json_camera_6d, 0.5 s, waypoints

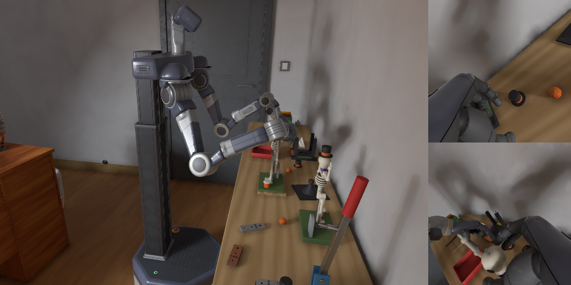R 273 -49 1245, -24 9 97, 97 -8 24, 50, tips 15 14 125, 24 79 126, 6 79 126, -10 41 64, -22 40 57. L 367 -7 1521, -3 95 32, -96 -12 25, 28, tips 15 -17 124, 15 -77 126, 6 -43 74, -10 -40 66, -21 -39 60. Base. Camera 648, 1 -94 -35
{"right": {"position": [0.273, -0.049, 1.245], "rotation": [-0.102, -0.993, 0.065, 0.966, -0.083, 0.243], "gripper": 0.050, "thumb": [0.015, 0.014, 0.125], "index": [0.024, 0.079, 0.126], "middle": [0.006, 0.079, 0.126], "ring": [-0.010, 0.041, 0.064], "little": [-0.022, 0.040, 0.057]}, "left": {"position": [0.367, -0.007, 1.521], "rotation": [-0.275, 0.302, -0.913, -0.961, -0.118, 0.250], "gripper": 0.028, "thumb": [0.015, -0.017, 0.124], "index": [0.015, -0.077, 0.126], "middle": [0.006, -0.043, 0.074], "ring": [-0.010, -0.040, 0.066], "little": [-0.021, -0.039, 0.060]}, "base": [0.000, 0.000, 0.000]}

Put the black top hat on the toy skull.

{"right": {"position": [0.273, -0.049, 1.245], "rotation": [-0.097, -0.994, 0.053, 0.966, -0.081, 0.244], "gripper": 0.051, "thumb": [0.015, 0.014, 0.125], "index": [0.023, 0.079, 0.126], "middle": [0.006, 0.080, 0.126], "ring": [-0.010, 0.040, 0.066], "little": [-0.021, 0.039, 0.060]}, "left": {"position": [0.441, 0.056, 1.513], "rotation": [-0.394, 0.317, -0.863, -0.919, -0.142, 0.368], "gripper": 0.028, "thumb": [0.015, -0.017, 0.124], "index": [0.015, -0.077, 0.126], "middle": [0.006, -0.043, 0.074], "ring": [-0.010, -0.040, 0.066], "little": [-0.021, -0.039, 0.060]}, "base": [0.000, 0.000, 0.000]}
